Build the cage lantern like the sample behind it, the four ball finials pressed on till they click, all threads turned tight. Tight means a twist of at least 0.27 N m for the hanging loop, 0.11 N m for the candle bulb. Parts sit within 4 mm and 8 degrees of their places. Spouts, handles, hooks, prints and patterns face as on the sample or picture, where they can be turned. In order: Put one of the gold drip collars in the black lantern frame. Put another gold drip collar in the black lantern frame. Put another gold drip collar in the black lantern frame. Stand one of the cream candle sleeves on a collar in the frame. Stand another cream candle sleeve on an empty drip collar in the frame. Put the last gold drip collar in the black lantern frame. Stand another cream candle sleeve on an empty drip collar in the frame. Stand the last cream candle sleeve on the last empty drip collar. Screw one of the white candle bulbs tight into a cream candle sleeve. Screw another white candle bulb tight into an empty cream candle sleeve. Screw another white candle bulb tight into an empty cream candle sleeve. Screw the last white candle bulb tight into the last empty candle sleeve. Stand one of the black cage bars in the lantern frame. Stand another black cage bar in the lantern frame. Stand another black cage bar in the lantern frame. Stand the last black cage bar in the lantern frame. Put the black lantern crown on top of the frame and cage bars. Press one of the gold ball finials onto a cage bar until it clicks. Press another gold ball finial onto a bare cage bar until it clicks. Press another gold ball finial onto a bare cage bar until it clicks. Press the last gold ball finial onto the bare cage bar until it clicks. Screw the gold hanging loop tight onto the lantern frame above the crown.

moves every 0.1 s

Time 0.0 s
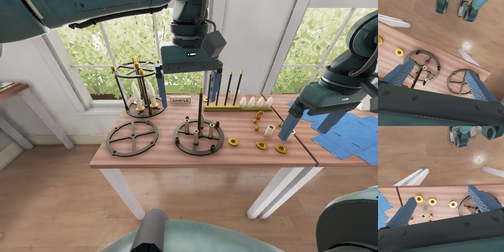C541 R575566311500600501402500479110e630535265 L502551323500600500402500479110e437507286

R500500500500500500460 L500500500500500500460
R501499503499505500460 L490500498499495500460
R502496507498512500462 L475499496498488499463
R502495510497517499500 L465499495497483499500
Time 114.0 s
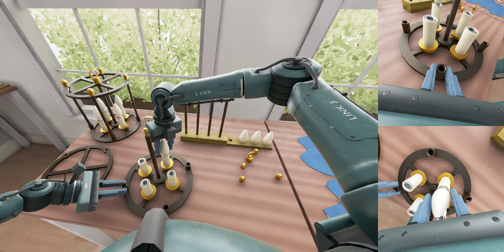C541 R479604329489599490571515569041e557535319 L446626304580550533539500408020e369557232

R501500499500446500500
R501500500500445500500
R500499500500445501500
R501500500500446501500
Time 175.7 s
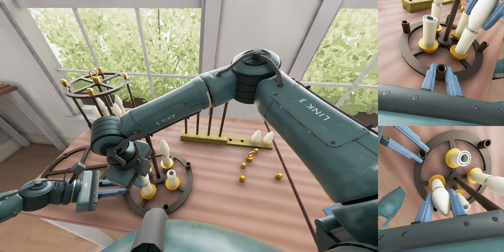C541 R467604302506599513542486590032e533531315 L446626304580550533538499408020e369557232

R500501502501554500500
R500501502501555500500
R500501502501552500500
R500501502502533500500
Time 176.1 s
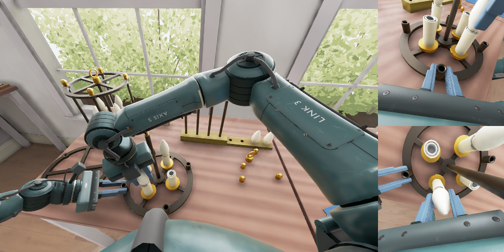C541 R467604301513599505592486537032e530532314 L446626304580550533538500408020e369557232

hold
R500500502501502500500
hold
R500500502501496499510
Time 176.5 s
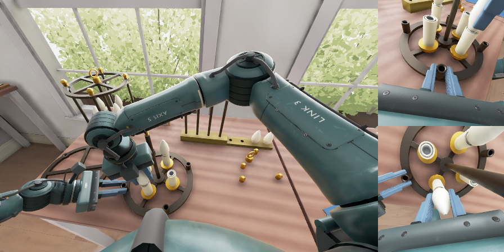C541 R467604301513599505593486533033e530532314 L446626304580550533538500408020e369557232

R500500503501477500508
R500501502500457500500
R500500501500448500500
R499500500500446500500
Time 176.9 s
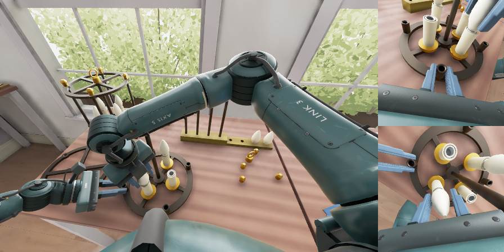C541 R467604302509599511565486575040e532532315 L446626304580550533538500408020e369557232

R499500500500446500500
R500500500500445500500
R499500499500446500500e512497503
R499500499500446500500
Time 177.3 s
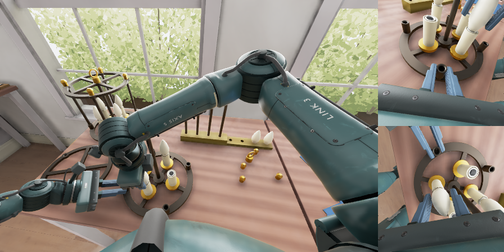C541 R466604302497599515482485597040e536531316 L446626304580550533538500408020e369557232

R499500499500446500500
R500500499500445499500
R500500499500445500500
R499500499500446500500
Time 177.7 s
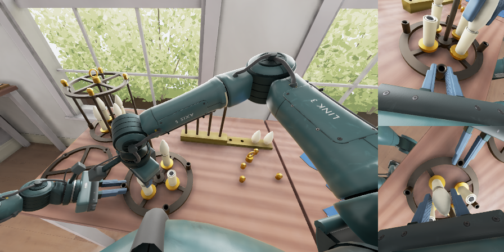C541 R466604302488599510423485561040e542533318 L446626304580550533538500408020e369557232

R499500499500447500500
R499500499500449500500
R500500500500467500500
hold
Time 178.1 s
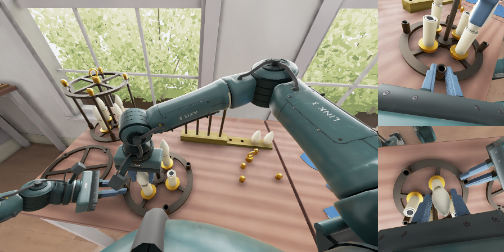C541 R466604302485599500401485499040e545536318 L446626304580550533538500408020e369557232

hold
hold
R500500501500522500486
R501500501500544500500e494490498
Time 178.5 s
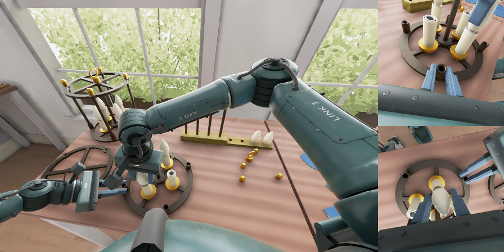C541 R466604302485599502402485511040e545535318 L446626304580550533538500408020e369557232

R501500501500554499500
R501500501500555500500
R500501501500555500500
R500500501500552500500
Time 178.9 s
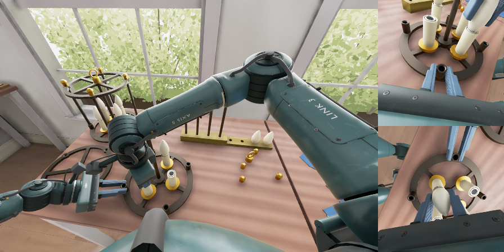C541 R467604302493599512447486584034e540532317 L446626304580550533538500408020e369557232

R500500501501540501500
R500500501501526501500
R499500501500519500504
R499500501501518500500
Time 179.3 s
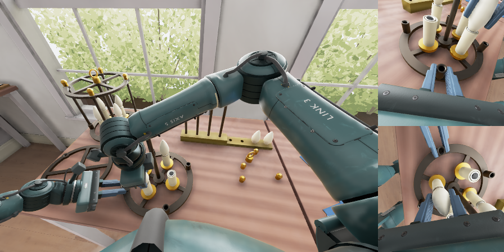C541 R467605302498599514483486598034e537532316 L446626304580550533538500408020e369557232

R499500501501518501500
R499500501501520501500
R500500501501533501500
R500500500500495500500
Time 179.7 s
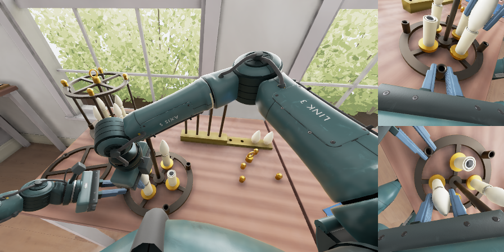C541 R467605302503599514516486598034e534532316 L446626304580550533538500408020e369557232

hold
hold
hold
hold
R500500500500507500500
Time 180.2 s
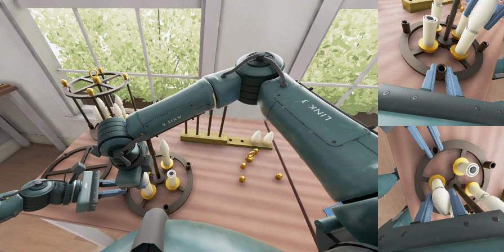C541 R467605302500599514497486599034e536532316 L446626304580550533538500408020e369557232

R500500501500514500500
R500500501501517500500
R500501501501518501500
R500501501501518501500
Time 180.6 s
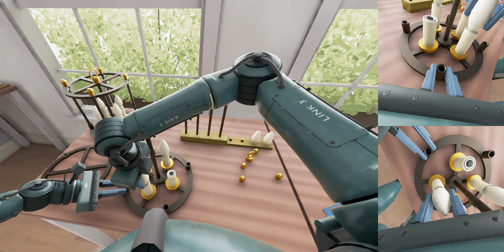C541 R467605302502599514515486598034e534532316 L446626304580550533538500408020e369557232

R499501501501517500500
R499501502501511500500
hold
hold
